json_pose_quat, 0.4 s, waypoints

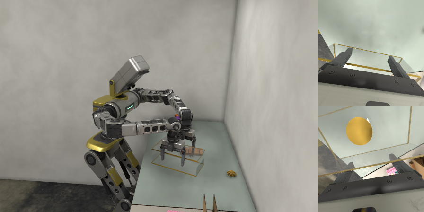R 504 -245 171, 0 0 -100, 100 -6 1, 104. L 513 -95 170, 0 0 -100, 100 -6 0, 105. Base. Camera 923 -1404 938, -37 86 -35, 91 40 2
{"right": {"position": [0.504, -0.245, 0.171], "rotation": [0.003, 0.727, 0.686, 0.001], "gripper": 0.104}, "left": {"position": [0.513, -0.095, 0.170], "rotation": [0.001, 0.727, 0.686, -0.001], "gripper": 0.105}, "base": [0.000, 0.000, 0.000]}

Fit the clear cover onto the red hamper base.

{"right": {"position": [0.504, -0.243, 0.172], "rotation": [0.003, 0.726, 0.688, 0.001]}, "left": {"position": [0.512, -0.097, 0.171], "rotation": [0.001, 0.726, 0.687, -0.001], "gripper": 0.104}, "base": [0.000, 0.000, 0.011]}
